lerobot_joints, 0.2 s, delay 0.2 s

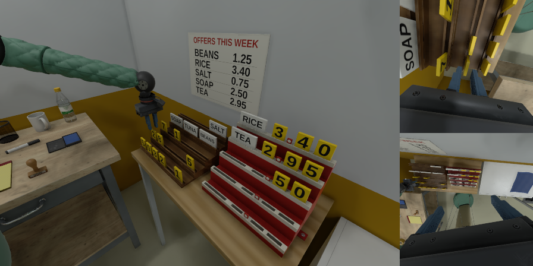R joints 136 49 -108 108 -57 98 -123, 654 -228 678, 0 0 -100, 0 -100 0, 110. L joints 72 57 -95 106 74 -73 -56, 713 325 62, 0 0 -100, -95 30 0, 22. Torso joints 891. Camera 199 -256 474, 72 45 -53, 51 -86 -3
{"right_j1.pos": 136.0, "right_j2.pos": 48.5, "right_j3.pos": -108.1, "right_j4.pos": 108.2, "right_j5.pos": -57.0, "right_j6.pos": 97.6, "right_j7.pos": -123.0, "right_grip.pos": 100, "left_j1.pos": 71.7, "left_j2.pos": 56.8, "left_j3.pos": -95.2, "left_j4.pos": 105.7, "left_j5.pos": 73.8, "left_j6.pos": -72.9, "left_j7.pos": -55.7, "left_grip.pos": 20, "t1.pos": 890.6}

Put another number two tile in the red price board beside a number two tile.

{"right_j1.pos": 136.0, "right_j2.pos": 48.5, "right_j3.pos": -108.1, "right_j4.pos": 108.2, "right_j5.pos": -57.0, "right_j6.pos": 97.6, "right_j7.pos": -123.0, "right_grip.pos": 100, "left_j1.pos": 70.9, "left_j2.pos": 56.4, "left_j3.pos": -95.3, "left_j4.pos": 104.9, "left_j5.pos": 73.2, "left_j6.pos": -72.2, "left_j7.pos": -55.8, "left_grip.pos": 20, "t1.pos": 890.6}
